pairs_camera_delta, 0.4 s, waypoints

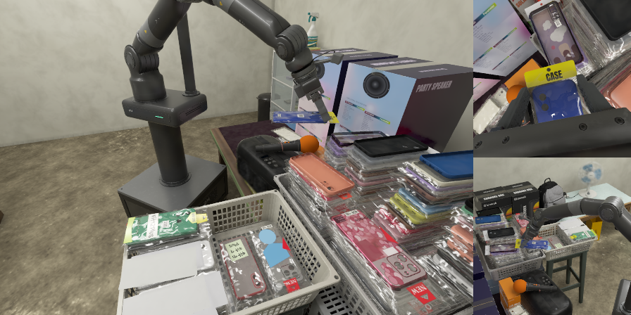R 265 -141 710, 54 75 38, -13 53 -84, 79. Camera 715, -3 -85 -53

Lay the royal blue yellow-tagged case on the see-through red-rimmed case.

position x=-97 y=+64 z=-104 rotation rx=-0.1 ry=+19.0 rz=+11.5 grip=-6
